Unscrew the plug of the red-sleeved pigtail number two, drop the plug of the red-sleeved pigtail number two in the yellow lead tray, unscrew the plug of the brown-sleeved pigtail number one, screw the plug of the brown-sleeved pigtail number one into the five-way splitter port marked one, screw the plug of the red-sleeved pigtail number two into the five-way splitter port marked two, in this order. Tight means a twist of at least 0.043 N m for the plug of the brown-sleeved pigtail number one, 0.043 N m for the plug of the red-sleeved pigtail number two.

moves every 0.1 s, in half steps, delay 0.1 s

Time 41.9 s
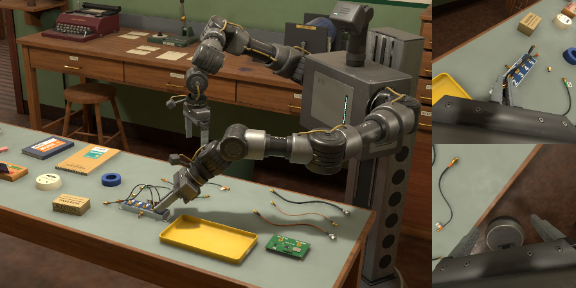C523 R486696701500600500456500590110e503618759 L462707609429568482476501597007e572659607

R502498500 L504494501502456502507
hold
L502496502502506500500
L500500502502528500500e522496474
L500502502502556500500
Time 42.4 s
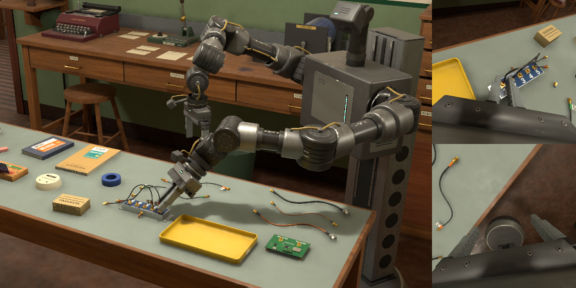C523 R486696701500600500456500590110e503618759 L462706609431568474465500594014e570659610

L499500504500582500500
L501500504500592500500
L501498504500584500500
R500500500 L501498506502574500500
L501500506502562500500
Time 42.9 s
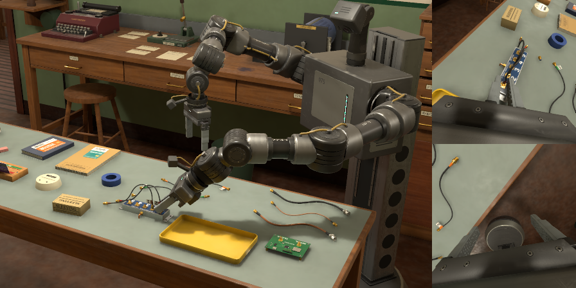C523 R486696700500600500456500590110e503618759 L462707610429569518525500597014e573658605

L501500504502550500500e435480585
L502498502502540502485
R500500500 L502494500500526502500
hold
L500502500500488498500e523486466
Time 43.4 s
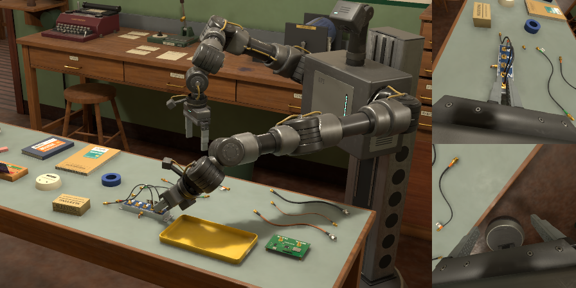C523 R486696701500600500456500590110e503618759 L462706611439568542557500582008e561655622

L500502500500470498500
L500502498500454500500
L500502498500442500500
L501500496500430500500e552520437
L501500496502418498500
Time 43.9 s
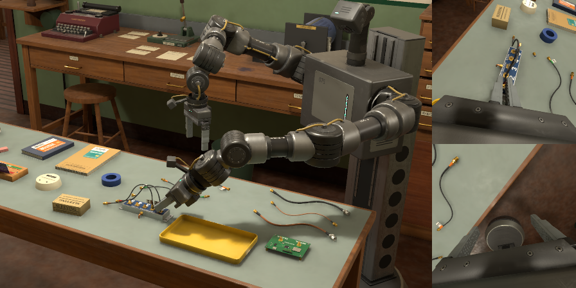C523 R487696700500600500456500590110e503618759 L462706610428568514520501598007e574657605

L501500496502408500500
L503500496502414500500
L502498498502432500510
L502498500504458501508
hold
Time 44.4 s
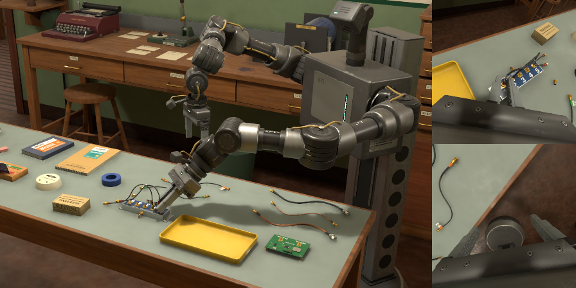C523 R486696701500600500456500590110e503618759 L462706609433568472462501592017e570658610

L502500500502508500500
L500500502500532500500
L500500502500560500500
L501500504500584500500e535492458
L501500504500592500500
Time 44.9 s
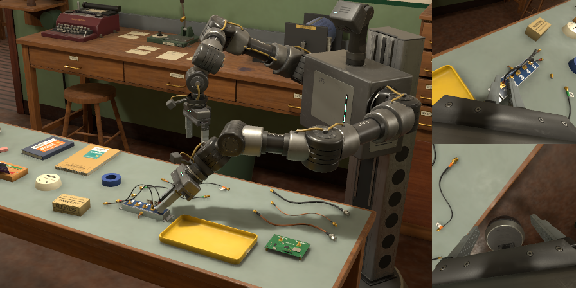C523 R486696701500600500456500590110e503618759 L462707609428569494491500600015e574658605

L501498504500586500500
L501500506502576500500
L501500506502564500500
L501500504502550502500e434494588
L502492502500538502485
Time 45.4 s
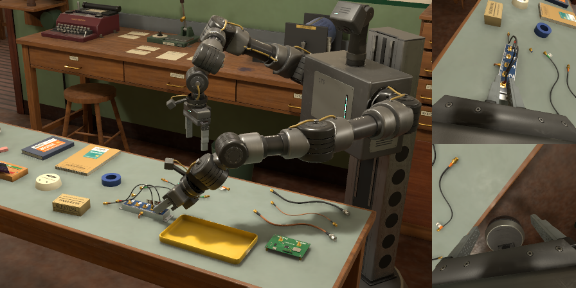C523 R486696701500600500456500590110e503618759 L462707610436568536549500587015e564654617

hold
L502498502500498500500e504496493
L498502500502476500500e539486441
L498502500500460500500
L498502498500446498500
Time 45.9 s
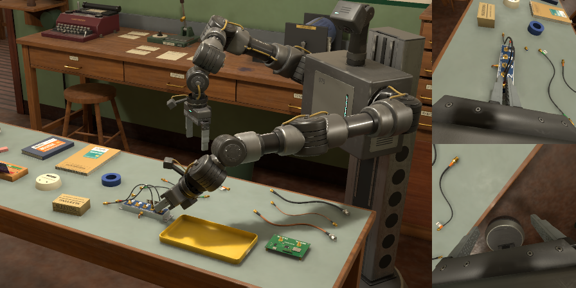C523 R487696701500600500456500590110e503618759 L462706610435568535548500588007e564654618

L501500496500436498500
R498502500 L501500496502426500500
L501500496502414500500
L501498496504410501500e477508524
R500500500 L500498498504424501500
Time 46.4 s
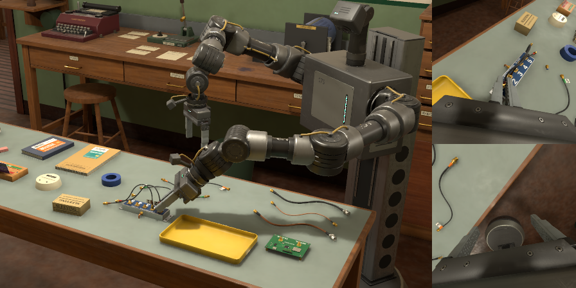C523 R486696701500600500456500590110e503618759 L462706609427568490488501599007e574659605

R500500502 L500498500502448500500
L500498502502474500500
hold
hold
R500498500 L502498502
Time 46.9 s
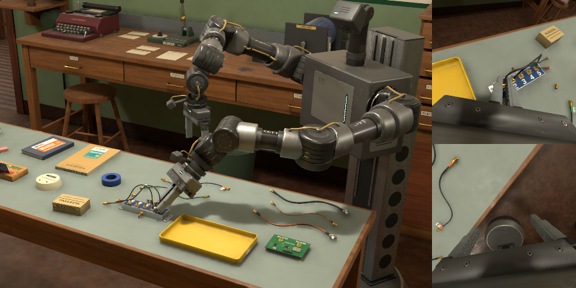C523 R486696700500600500456500590110e503618759 L462706609434568469458500591007e568659612

L502498502500500500500
hold
R502500500
hold
L502498502500500500510
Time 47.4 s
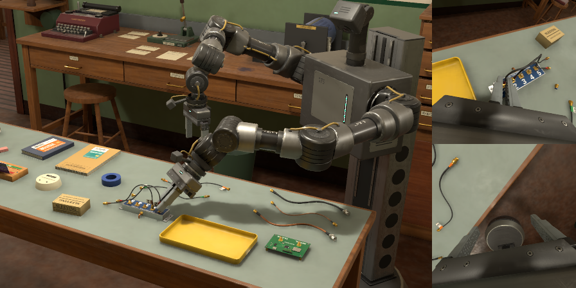C523 R486696700500600500456500590110e503618759 L462706609434568469458500591007e568659612

L502498502500500500508
L500498502500502500500
L500500500500516500500
L500502500500534500500
L500502500500560500500
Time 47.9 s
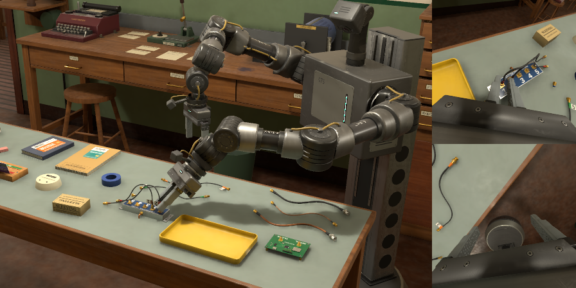C523 R486696701500600500456500590110e503618759 L462706609432568473464500593015e569659611

L499500504502584500500e537492461
L501500504502590500500
L501498504500582500500
L501500506500574500500
L501500506502560500500
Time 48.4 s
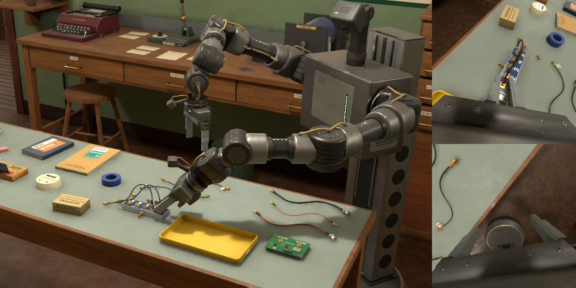C523 R487696700500600500456500590110e503618759 L462707610430569520527500596015e573657606

L500498502502546502500e434488592
L502496502500536502485
L502494500500524500500
L502498500500508500500e497502504
L500504500502484500500e531486449
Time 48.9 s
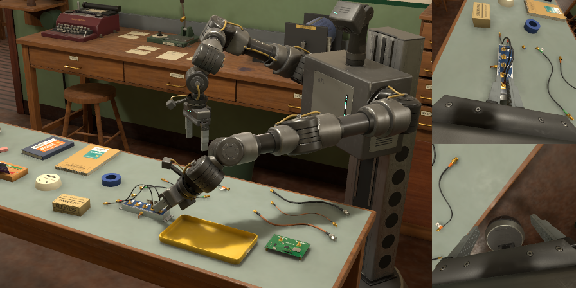C523 R486696701500600500456500590110e503618759 L462706611440568542557500582008e560656623

L500504500500468500500
L500504498500452498500
L501502496500438498500e566520418
Re500500500 L501502496500428498500
L501502496502416498500e516512481
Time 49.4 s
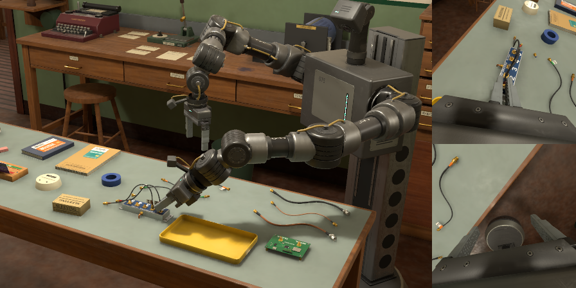C523 R486696700500600500456500590110e502617759 L462706610428568512517501599007e574657605

L501500496502408500500
L501500496502416500500
L502500498502436500510
L502500500504464501508
hold
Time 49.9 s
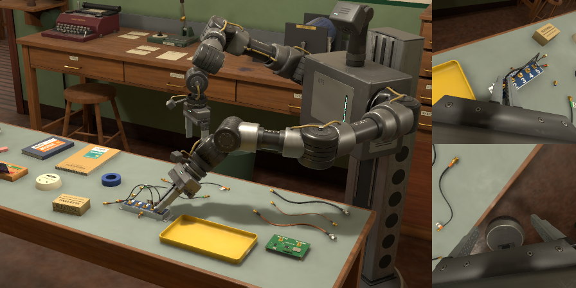C523 R486696700500600500456500590110e503618759 L462706609433568469459501591014e568658612

L500500502502514500500
L499500504500538500500
L500500502500566500500
L501500504500586500500e535494460
L501500504500592500500
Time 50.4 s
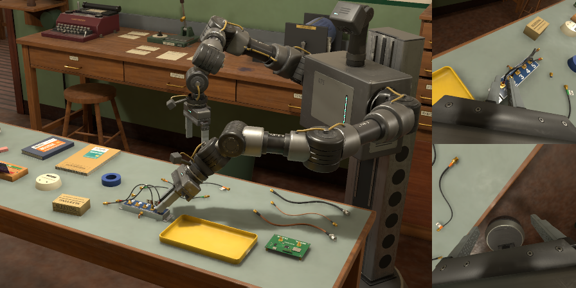C523 R486696701500600500456500590110e503618759 L462707609428568490486500599015e572658607

L501498506502584500500
L501500506502574500500
L501500506502560500500e437480579
L502500502502550502485e434498592
L502492502500534502500
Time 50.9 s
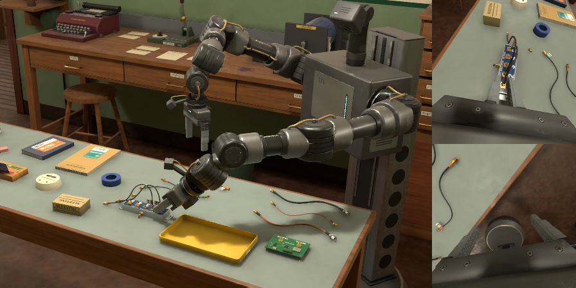C523 R486696701500600500456500590110e503618759 L462707610437568537550499586015e564654618

hold
L500500500500494500500
L500502500502474500500e537492442
L500502500500458498500
L500500498500444498500
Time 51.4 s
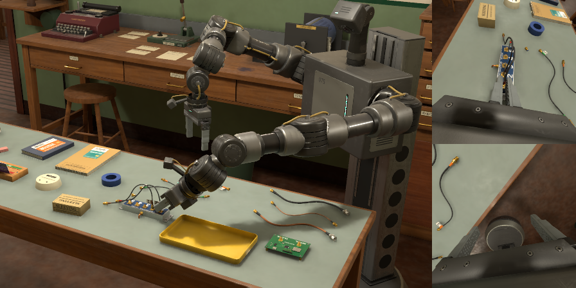C523 R487696701500600500456500590110e503618759 L462706610435567535547500588007e564654618

L501500496500436498500e557528434
L501498496502426500500
L501498496502412500500
L501498496502410500500e474502527
L502498498502426500500
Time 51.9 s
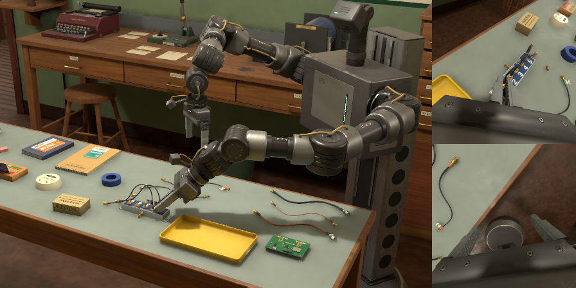C523 R486696701500600500456500590110e503618759 L462706609428568489486501599007e574659605

L502498500502450502510
L502498502502476502508
R502498500 L502498502504502501500
L500498502502526498500
L500500502502552498500
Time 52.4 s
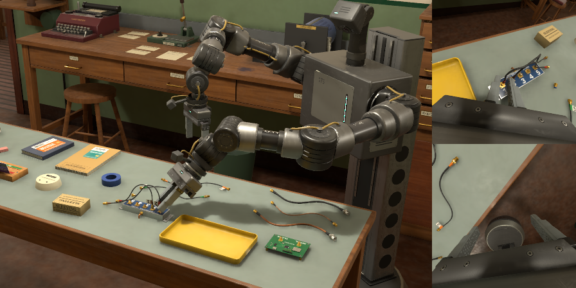C523 R487696701500600500456500590110e503618759 L462706609432568473464500593015e570659610

L499502504500578500500
L501500504500590500500
L501500504500584500500
L501500506502576500500
L500502508502566500500e448468561
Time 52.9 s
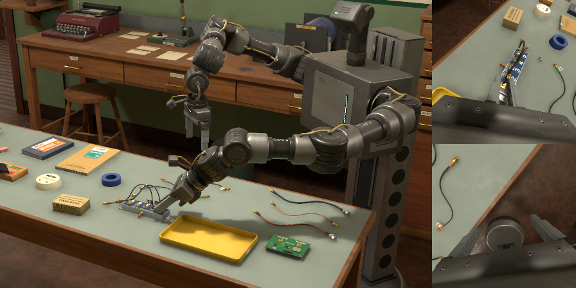C523 R487696700500600500456500590110e503618759 L462707610430569520528500596015e572657607

L501502504502552500500e435476585
L500496500500542502485
L502494502500528502500
L502494502
L502500500502492500500e517492475
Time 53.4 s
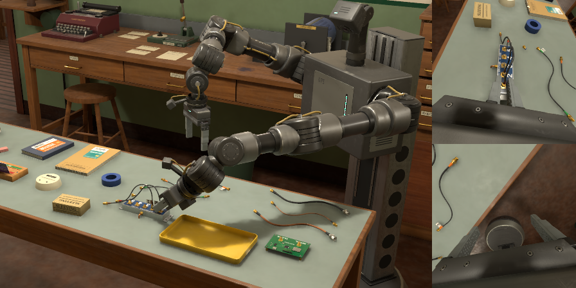C523 R486696701500600500456500590110e503618759 L462706611440568541557500582008e560656623

L500504498502474498500e545484430
L500502498500458498500
L501502496500444498500
L501500496500432498500
L501500496500422498500
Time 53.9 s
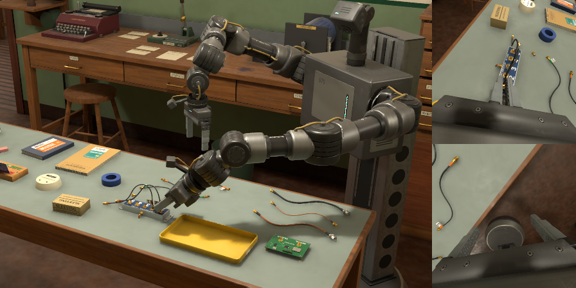C523 R487696701500600500456500590110e503618759 L462706610430568521528500596007e571655609

L503500496502410500500
L503498496502412502500
L502498498504426503500e463496541
L502498500504452501500
L502498502502476500500
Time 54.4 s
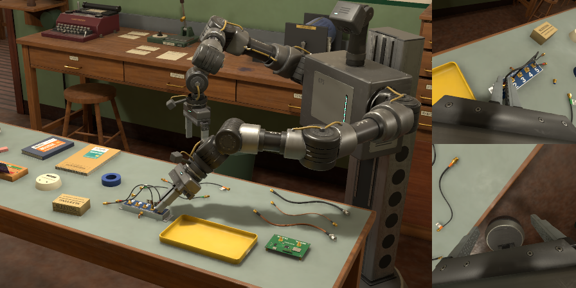C523 R486696700500600500456500590110e503618759 L462706609432568473463500593007e570658609

hold
L504498503
hold
hold
hold
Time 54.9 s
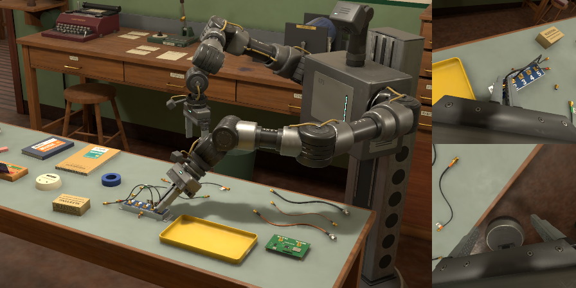C523 R486696700500600500456500590110e503618759 L462706608433568469457500590007e568657612

hold
hold
hold
L502498500500500500500
hold
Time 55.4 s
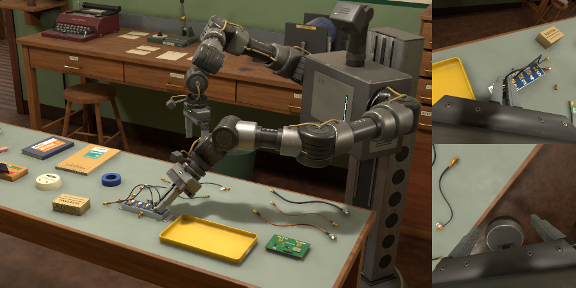C523 R486696701500600500456500590110e503618759 L462706608433568469457500590007e568657612

hold
hold
L500500500
hold
hold
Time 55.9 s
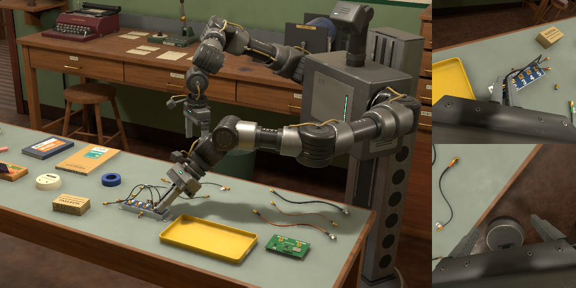C523 R486696701500600500456500590110e503618759 L462706608434568469457500591007e568657612

hold
L502500502500500500510
L502498502502504500508
L501498504502520500500
L501498504500540500500
L502502502500566498500
L501502504500588500500
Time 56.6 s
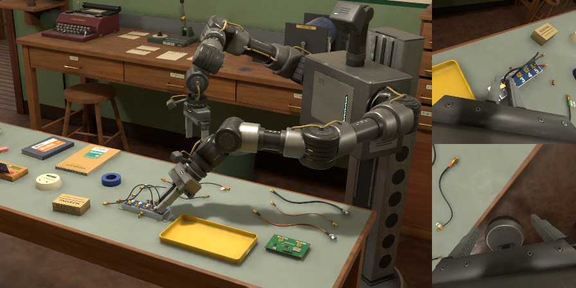C523 R486696701500600500456500590110e503618759 L462706609429568481474500596015e572658607

L499500504500592500500
L501500504500582500500
L501500506500572500500
L501500506502560500500e438478579
L501498504502550502485
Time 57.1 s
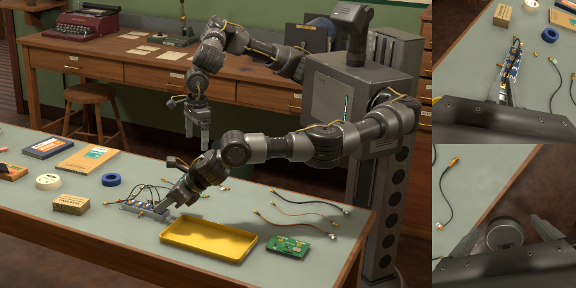C523 R486696701500600500456500590110e503618759 L462707610434569530541500591015e567654614

L502492500500532502500
hold
L500500500502488500500e519492469
R502498500 L500500500500466500500
L500500498500450498500
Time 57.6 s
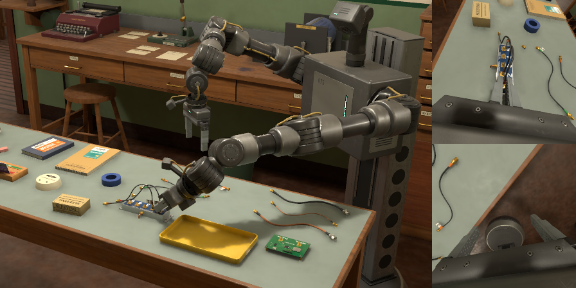C523 R487696701500600500456500590110e503618759 L462707610437568538552500585007e565654616

L501498496500438498500e567518414
L501496496502430500500
L501496496502418500500
L501496496502410500500
L502496498502418500500
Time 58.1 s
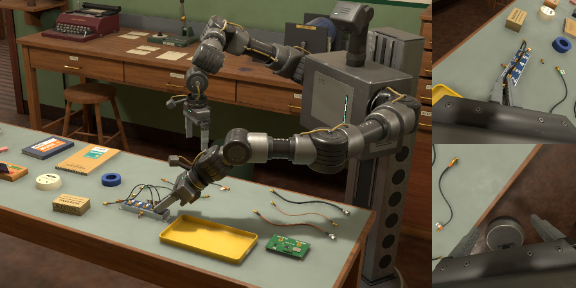C523 R486696701500600500456500590110e503618759 L462707609427568502503501600007e574658604

L502496498502434502510
L502496502502462502508
L502496502502486500500
L502498500502512498500e507494487
L500500502502536498500
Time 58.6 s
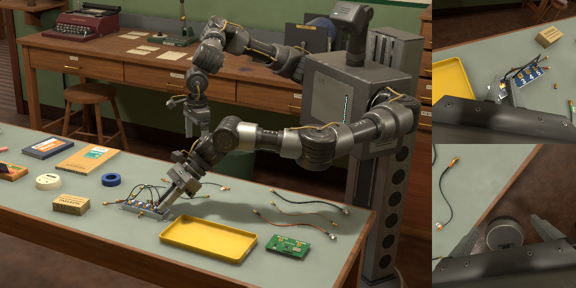C523 R487696701500600500456500590110e503618759 L462706609433568469458500591015e569659611

L500500502502564500500
L499502504500586500500
L501500504500590500500
L501498506500582500500
L500500508502574500500
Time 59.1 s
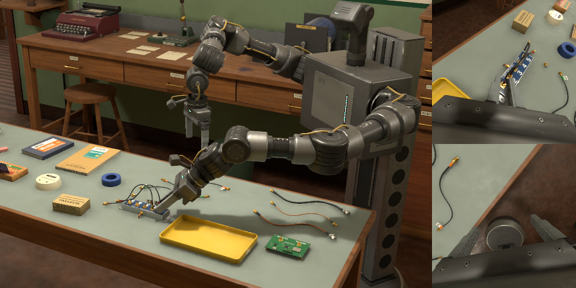C523 R487696700500600500456500590110e503618759 L462707610428569511515500599015e573657606

L501502506502562500500e440474573
L500500502502550502500
L502494500500538502485
L502492502
L502498502500500500500e503496495
